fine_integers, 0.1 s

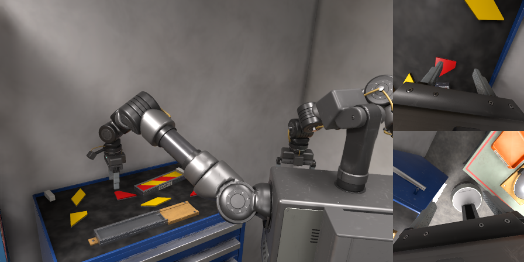R 488 31 1055, 0 0 -100, 0 -100 0, 110. L 434 722 1012, 0 1 -100, 84 53 1, 71. Base. Camera -678 300 1657, 93 9 -35, 11 -99 3
48802,3097,105530,31405,7,-7,11000,43411,72165,101196,-15135,-27491,-174,7100,0,0,0

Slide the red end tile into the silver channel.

48842,3141,105508,31404,7,0,11000,42571,70705,100164,-15131,-27483,-103,7100,-8,0,-3
